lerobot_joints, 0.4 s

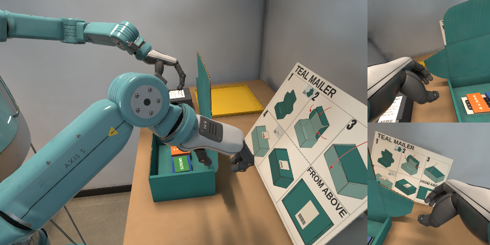R joints 49 31 -29 89 33 -75 53, 627 -243 202, 13 35 -93, 94 -35 0, 35, tips 15 21 124, 21 71 125, 4 72 125. L joints 72 44 -75 97 44 -57 80, 595 168 191, 10 -37 -92, -97 -22 -2, 31, tips 15 -24 124, 21 -70 125, 4 -70 125. Torso joints 354. Base. Camera 516 -589 512, 11 85 -52, 98 -19 -9
{"right_j1.pos": 49.4, "right_j2.pos": 31.3, "right_j3.pos": -29.1, "right_j4.pos": 88.7, "right_j5.pos": 32.9, "right_j6.pos": -74.6, "right_j7.pos": 53.0, "right_grip.pos": 36, "right_thumb_x.pos": 15.2, "right_thumb_y.pos": 21.4, "right_thumb_z.pos": 124.3, "right_index_x.pos": 21.0, "right_index_y.pos": 70.7, "right_index_z.pos": 125.5, "right_middle_x.pos": 4.2, "right_middle_y.pos": 71.5, "right_middle_z.pos": 125.2, "left_j1.pos": 72.1, "left_j2.pos": 44.0, "left_j3.pos": -74.8, "left_j4.pos": 97.2, "left_j5.pos": 43.9, "left_j6.pos": -57.4, "left_j7.pos": 80.0, "left_grip.pos": 32, "left_thumb_x.pos": 15.2, "left_thumb_y.pos": -24.2, "left_thumb_z.pos": 124.3, "left_index_x.pos": 20.9, "left_index_y.pos": -69.8, "left_index_z.pos": 125.1, "left_middle_x.pos": 4.3, "left_middle_y.pos": -69.7, "left_middle_z.pos": 125.1, "t1.pos": 353.9, "forward.pos": 0.0, "left.pos": 0.0, "turn_left.pos": 0.0}

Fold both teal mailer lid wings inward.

{"right_j1.pos": 49.5, "right_j2.pos": 31.0, "right_j3.pos": -29.2, "right_j4.pos": 88.2, "right_j5.pos": 32.4, "right_j6.pos": -74.3, "right_j7.pos": 53.2, "right_grip.pos": 29, "right_thumb_x.pos": 14.8, "right_thumb_y.pos": 23.5, "right_thumb_z.pos": 124.3, "right_index_x.pos": 21.0, "right_index_y.pos": 69.9, "right_index_z.pos": 125.4, "right_middle_x.pos": 4.3, "right_middle_y.pos": 70.4, "right_middle_z.pos": 125.6, "left_j1.pos": 78.2, "left_j2.pos": 37.4, "left_j3.pos": -75.4, "left_j4.pos": 70.9, "left_j5.pos": 64.2, "left_j6.pos": -48.3, "left_j7.pos": 52.0, "left_grip.pos": 33, "left_thumb_x.pos": 15.4, "left_thumb_y.pos": -23.5, "left_thumb_z.pos": 124.1, "left_index_x.pos": 20.9, "left_index_y.pos": -70.3, "left_index_z.pos": 125.1, "left_middle_x.pos": 4.3, "left_middle_y.pos": -69.8, "left_middle_z.pos": 125.1, "t1.pos": 353.5, "forward.pos": 0.0, "left.pos": 0.0, "turn_left.pos": 0.0}
